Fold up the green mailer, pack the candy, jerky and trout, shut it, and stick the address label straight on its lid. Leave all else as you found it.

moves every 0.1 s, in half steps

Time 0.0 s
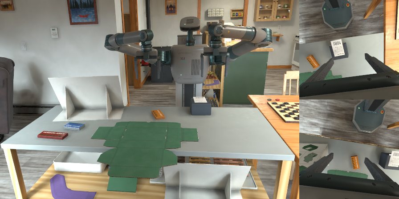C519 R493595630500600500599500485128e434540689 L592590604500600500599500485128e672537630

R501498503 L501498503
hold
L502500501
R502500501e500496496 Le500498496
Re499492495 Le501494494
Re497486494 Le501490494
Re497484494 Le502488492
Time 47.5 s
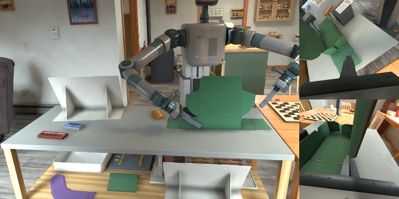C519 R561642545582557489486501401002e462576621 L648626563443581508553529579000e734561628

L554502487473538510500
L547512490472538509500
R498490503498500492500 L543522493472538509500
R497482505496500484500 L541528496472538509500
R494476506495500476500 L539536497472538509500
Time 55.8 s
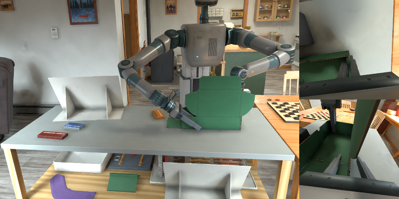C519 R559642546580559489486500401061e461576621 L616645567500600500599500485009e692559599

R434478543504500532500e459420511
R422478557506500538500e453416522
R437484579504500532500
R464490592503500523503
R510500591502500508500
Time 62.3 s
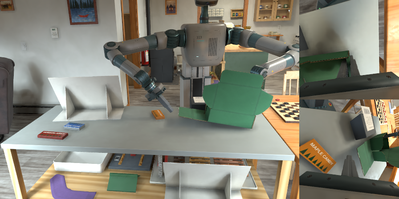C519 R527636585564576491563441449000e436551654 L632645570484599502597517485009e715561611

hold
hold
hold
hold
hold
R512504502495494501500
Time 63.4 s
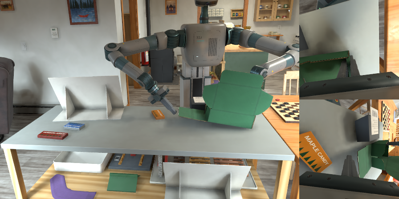C519 R533638584564576491570437465000e438553649 L632645570484599502598517485009e715560611

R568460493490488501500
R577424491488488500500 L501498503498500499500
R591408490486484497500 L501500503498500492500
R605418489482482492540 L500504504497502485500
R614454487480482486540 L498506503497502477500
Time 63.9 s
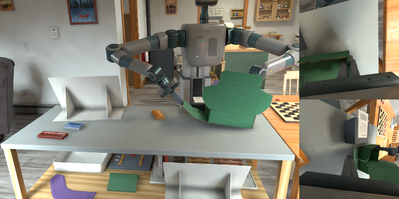C519 R549626582566575491572434478008e442553641 L632645570487599501598513486009e713560610

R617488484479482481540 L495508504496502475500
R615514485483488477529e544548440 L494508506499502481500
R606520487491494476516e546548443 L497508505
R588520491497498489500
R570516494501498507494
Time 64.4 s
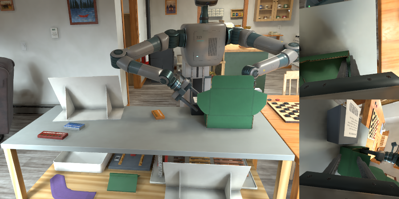C519 R571627579576564490564423490064e450561629 L632645570500600499599500485009e707558606

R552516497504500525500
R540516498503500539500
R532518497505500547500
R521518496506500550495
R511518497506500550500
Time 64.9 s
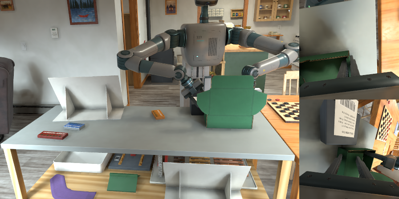C519 R580631578559581492580441489056e462560614 L632645570500600499599500485009e707558606

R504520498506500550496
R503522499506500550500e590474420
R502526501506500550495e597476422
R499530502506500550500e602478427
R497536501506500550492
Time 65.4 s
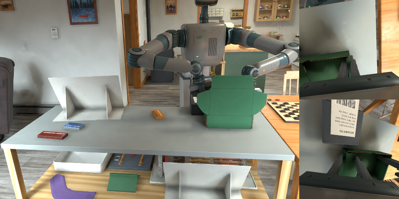C519 R580634578530595496594469487048e480555598 L632645570500600499599500485009e707558606

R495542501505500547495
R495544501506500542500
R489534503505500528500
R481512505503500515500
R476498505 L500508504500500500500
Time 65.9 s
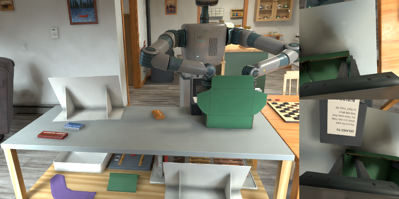C519 R578641578502600500599498486043e495554590 L632645570499600500599500485009e707558606

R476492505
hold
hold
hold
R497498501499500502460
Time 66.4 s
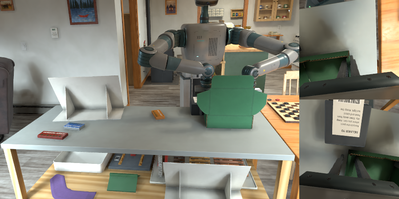C519 R576641578501600500599499486043e493553590 L632645570500600500599500485009e707558606

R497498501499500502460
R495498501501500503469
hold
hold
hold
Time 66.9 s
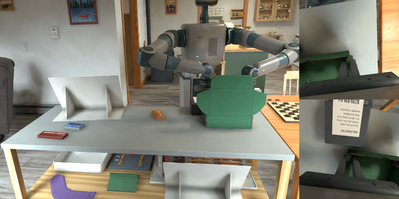C519 R576640578502600500599498486020e493553591 L631645570499600500599501485009e707558606

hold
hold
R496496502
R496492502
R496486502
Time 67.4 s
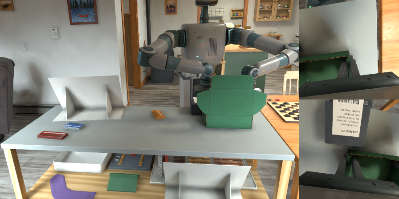C519 R576640578502600500599498486020e493553591 L631645570499600500599501485009e707558606

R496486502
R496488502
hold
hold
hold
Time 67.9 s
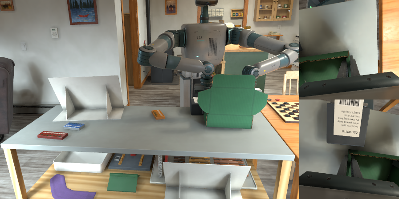C519 R575638578501600500599499485013e493552590 L631645570498600500599502485009e707558606

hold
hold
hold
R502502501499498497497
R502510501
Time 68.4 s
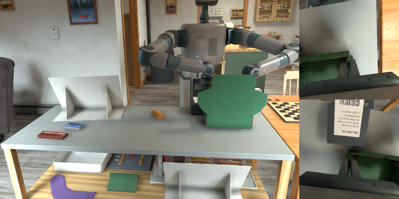C519 R575639578499600500599501486009e493552590 L631645570498600500599502485009e707558606

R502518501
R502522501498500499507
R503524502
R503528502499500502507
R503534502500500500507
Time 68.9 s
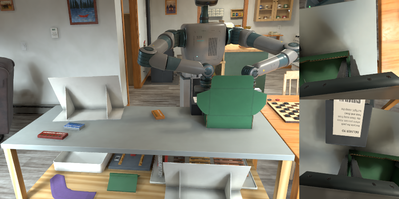C519 R575641578500600499599500485011e493554590 L632645570500600500599500485009e706558606

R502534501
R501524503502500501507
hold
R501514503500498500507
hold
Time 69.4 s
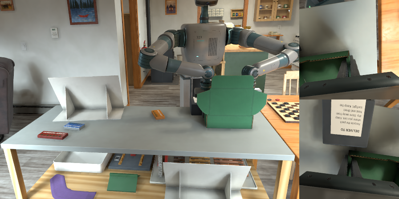C519 R575645578500600500599500485011e494556591 L632645570500600499599500485009e707558606

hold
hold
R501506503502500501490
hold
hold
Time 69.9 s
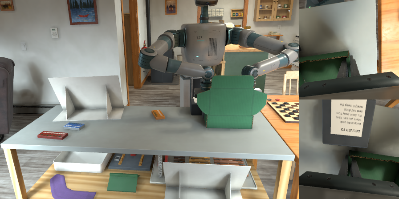C519 R575645578500600500599500486009e494556591 L632645570500600500599500485009e707558606

L501508503500500500521
hold
L501506503
hold
L501494503
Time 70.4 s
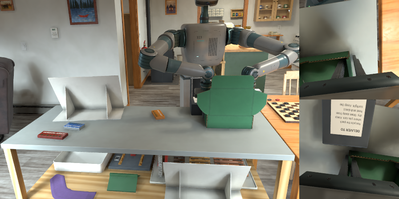C519 R575645578500600500599500486008e494556591 L632646570500600500599500485030e707559606

L501474503
L499448502
L497414501
L496390502e500438491
L493386501503496502500e502432492
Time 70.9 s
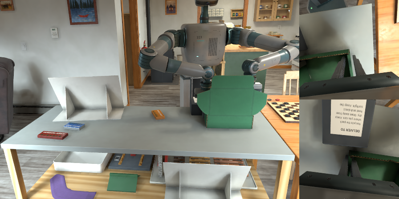C519 R575645578500600500599500485008e494556591 L631635570500600499599500485030e708552605

L488400500507492504497
L487432499516484509500
L485460498522474515500
L482482499526468519500
L482490499526466519496
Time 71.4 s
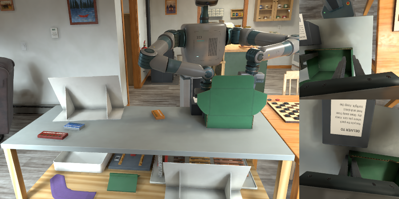C519 R575645578500600500599500486009e494556591 L629621570492599509600508498027e708546605

L480494498526466519500
L480494498526466519500
L479496497528466520500
L479494497528466520495
L479496497526466519500
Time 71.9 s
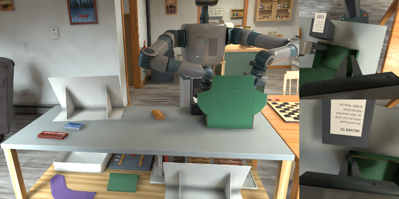C519 R575645578500600500599500486008e494556591 L624620569474594524595520525018e708552605

L479494497526464519500
L479496497526464519500
L479494497526464519496
L480494498526466519500
L479494497527466522500
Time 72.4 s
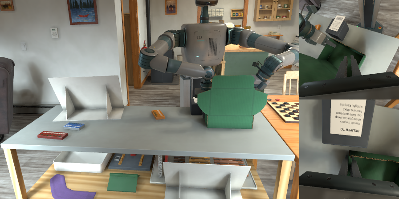C519 R575645578500600500599500486008e494556591 L620619568455583532582524552014e710558607

L478496499527466522500e507532511
L478496499528466520496e510532515
L478494499526466519500
L479494497526464519500
L480494498526464519500
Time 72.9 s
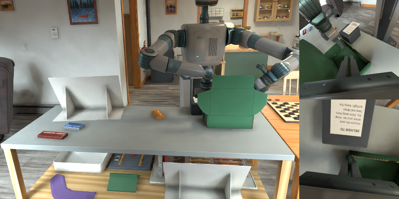C519 R575645578500600500599500486008e494556591 L615618567436569533563523574010e713565611

L479494497528464520500
L478494499528466520500
L478496499526466519497
L479496500525466521500
L479496500525464521492
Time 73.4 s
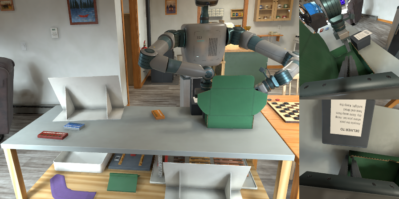C519 R575645578500600500599500486008e494556591 L611618566420553527539514591004e716573616

L478496499527464522500
L475496500526466519500
L458498501522472522500
L435498505518480522500e479546509
L404502510513488526500e454556497
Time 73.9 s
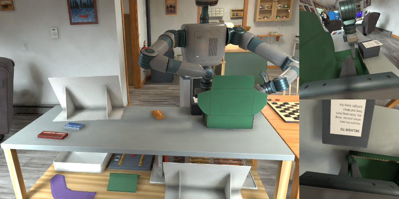C519 R575645578500600500599500486008e494556591 L604617566408537515517502598000e718582622

L382506513508494526500
L368510517505498528500
L367510519503500527500
L386514518503500523500
L411520514503498518500
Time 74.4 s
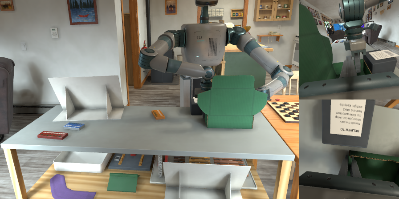C519 R575645578500600500599500486008e494556591 L579619569403519515516500599000e702596620

L444526509
L471532506
L489536503
L496536502
L497526501
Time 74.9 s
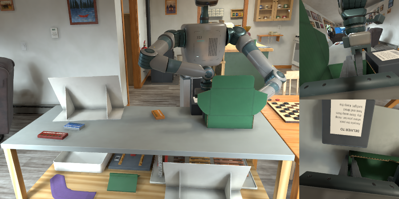C519 R575645578500600500599500486008e494556591 L572625570402513515515500599000e695603622

L499522502
L499522502499500497500
hold
hold
hold
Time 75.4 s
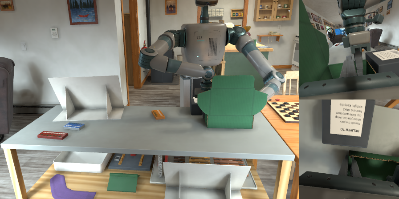C519 R575645578500600500599500486009e494556591 L572625570402511515515501599000e694604622

hold
R499504502498500499509 L499522502
hold
L500522500
L502524501
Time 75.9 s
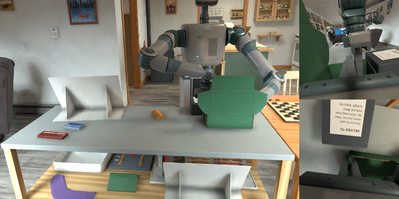C519 R575645578500600500599500486009e494556591 L572625570402511515515501599000e694604622

hold
L503526499
hold
hold
hold
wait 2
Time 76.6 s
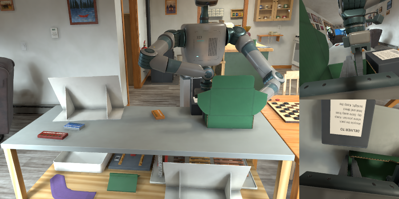C519 R575645578500600500599500486009e494556591 L572625570402511515515501599000e694604622

R498504503500500500490 L517504498e519482495
L536482497
L567462495499498486500
R498502503 L596446493498500480500
L613448495494500474500
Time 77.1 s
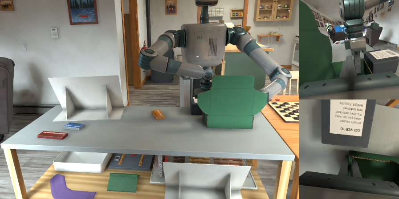C519 R575646578500600500599500486009e494556591 L583620568403519514515500599000e703598622

L623464494495500469500
L628474493495500465500e589402502
L632476490495500465518e582402505
R499494502 L631476488496500468500e573408509
R499490502 L632476486497498473534
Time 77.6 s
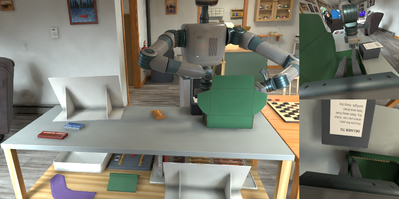C519 R575646579500600500599500486009e494556591 L609614566410541512514500599032e722578623

L631476485497496477500
R502492501 L631476485498494478518
L629474484498494478500
L626472477498494478509
R499498502 L620474463498490480500e532446513
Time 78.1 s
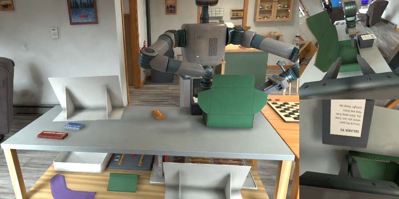C519 R575645578500600500599500486009e494556591 L636609562417554508509500600064e734566630

L611472443498488480500
L591474421499484481500
L568476401500482484500
L536484385500482488500
L509490376499484493500
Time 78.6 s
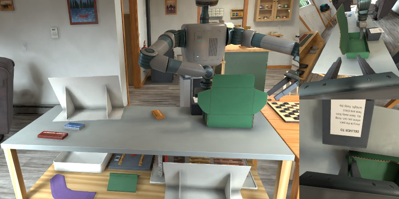C519 R575645578500600500599500486009e494556591 L652605543422563499498500600064e734558626

L484494375500488496500
L467496384499492497500e393492409
L450498414498506499500e381492409
L439500449498522499500e373488416
L433502480498532499500e370492421
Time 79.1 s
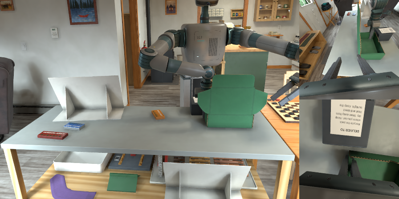C519 R575645578500600500599500486009e494556591 L645605524423564502502499600064e714556609

L435502497498534499500
L451498504498524499500
hold
L490498506
hold
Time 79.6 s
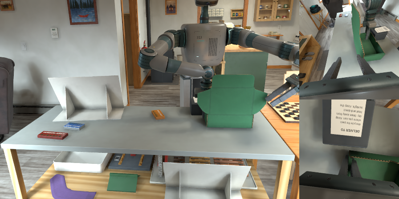C519 R575645578500600500599500486009e494556591 L638605524424564511515500599064e699555601

hold
hold
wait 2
R499498502 L497496505
hold
R497498501 L499498506
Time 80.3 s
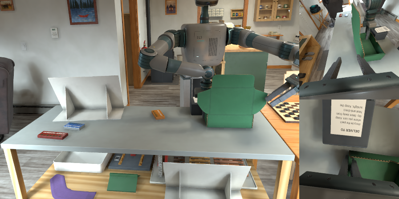C519 R575645578500600500599500486009e494556591 L637605524424564511515500599064e699555601

L499498506
hold
hold
hold
Re507486495
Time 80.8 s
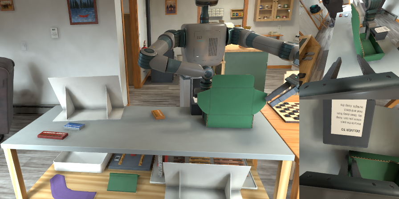C519 R575645578500600500599500486009e493556591 L637605524424564511515500599064e700555602

R501498503e510466490
Re518446485
Re523438483
Re523430483
Re521442487
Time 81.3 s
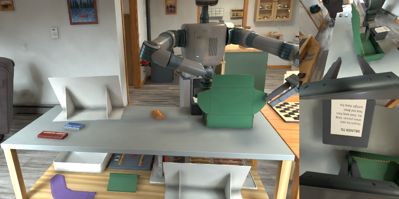C519 R575645578500600500599500486009e497545588 L637605524424564511515500599064e700555602

hold
hold
hold
hold
hold
B499495501
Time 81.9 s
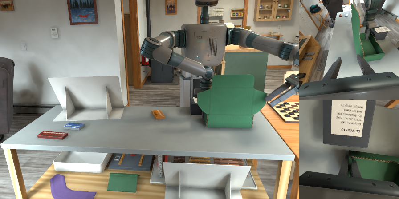C519 R575645578500600500599500486009e498541587 L637605524424564511515500599064e700555602

B496485502
B492472504
R492496502 B489460506
B487450507
B486443508
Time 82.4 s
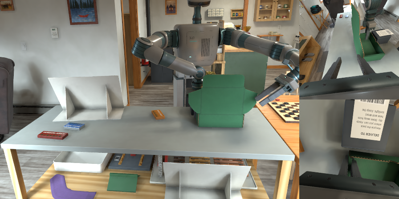C519 R560644581500600500599500487009e483541588 L623605528424564510513500599064e685555606

B485441509
B485442509
B486447508
B488454507
B491464505
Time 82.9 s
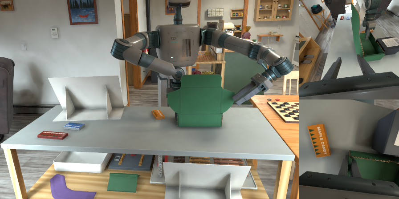C519 R535645584500600500600500490009e457541589 L600605533424564508510500599064e657555614

B494476503
B497490502
hold
hold
hold
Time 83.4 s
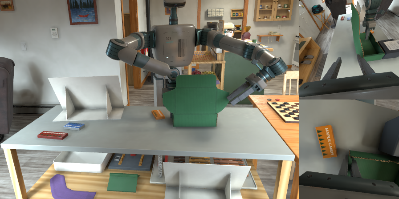C519 R528645585500600500600500491009e452541589 L594605534424564507509500600064e652555615

hold
hold
hold
hold
hold
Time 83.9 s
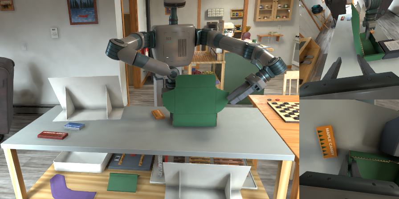C519 R528645585500600500600500491009e451541590 L593605534424564507509500600064e652555615

R501500503
R499504502500500500521
hold
R499502502
hold
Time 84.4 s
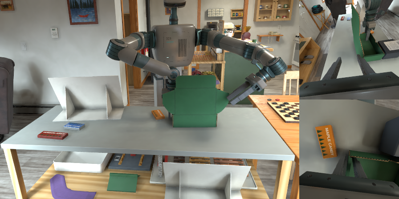C519 R528645585500600500600500491030e451541589 L593605534424564507509500600064e652555615

R499496502
R499476497
R499450493
R498420483
R495400476500500500508
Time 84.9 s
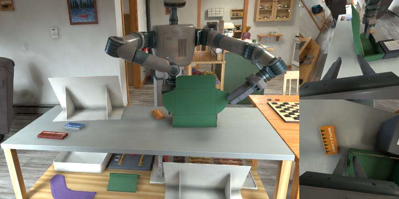C519 R528637583500600500600500491030e450537590 L593605534423564507509500600064e652555615

R485400482500496500500
R471412495500490500530e465446517
R448450526500482500500e452462523
R431484553500474500512e432486530
R418512575500470500500e422506536
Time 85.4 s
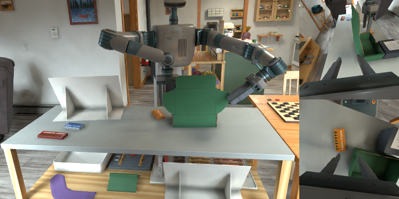C519 R519625586501600500600499502072e441528594 L594605534423564507509500600064e652555615

R415522580500468500500
R422524575502470501500
R436520565501474503500
R459512543
R480506523
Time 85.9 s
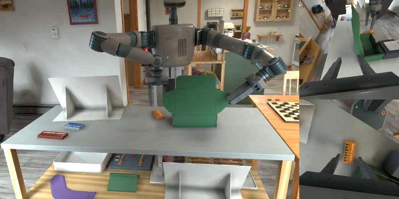C519 R506629599500600500598500520072e427531601 L593605534424564507509500600064e651555615

hold
hold
hold
hold
R500516504500498500500
R502534504
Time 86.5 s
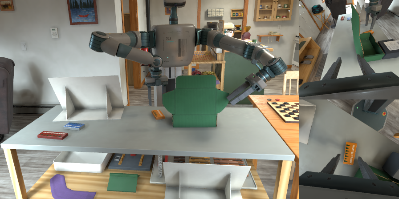C519 R505630599500600500598500520072e427531602 L593605534424564507509500600064e651555615

R502554504
R504564505
R504560505e513538489
R502552504e514532492
R501544503e508524493
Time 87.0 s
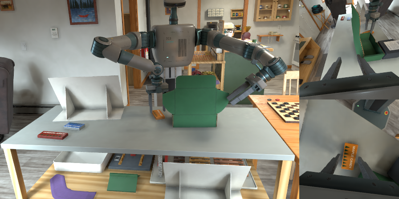C519 R506642600500600500598500521072e429539600 L593605534424564507509500600064e651555615

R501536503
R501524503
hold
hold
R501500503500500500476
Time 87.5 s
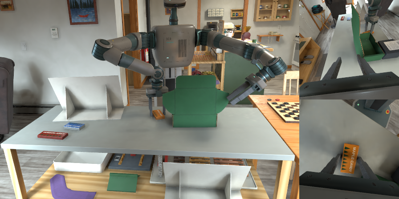C519 R506647600500600500598500521072e430542599 L593605534424564507509500600064e652556615

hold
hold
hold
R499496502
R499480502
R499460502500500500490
